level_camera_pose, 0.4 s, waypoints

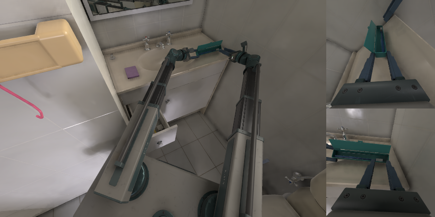R 427 500 868, -40 20 90, 91 0 40, 33. L 239 519 852, 77 28 58, 31 62 -72, 34. Camera 1344, 0 81 58, 100 0 0
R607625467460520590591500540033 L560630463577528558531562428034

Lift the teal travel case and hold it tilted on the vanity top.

R604627472461523589592501540033 L560630463577528558531562428000
